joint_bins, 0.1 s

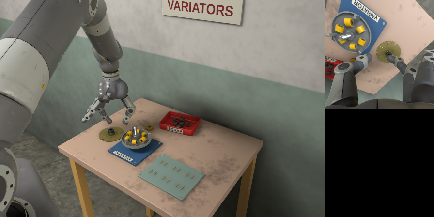R joints -38 58 15 74 -32 59 -95, 517 489 89, 0 -1 -100, -72 69 0, 42, tips 0 -34 176, 30 122 160, 0 31 178, -30 124 157. Torso joints 879. Camera 127 -366 665, 50 70 -50, 80 -59 -3

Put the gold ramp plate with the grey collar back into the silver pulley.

124 133 128 122 127 129 130 70 128 128 128 128 128 128 128 128 128 128 128 128 128
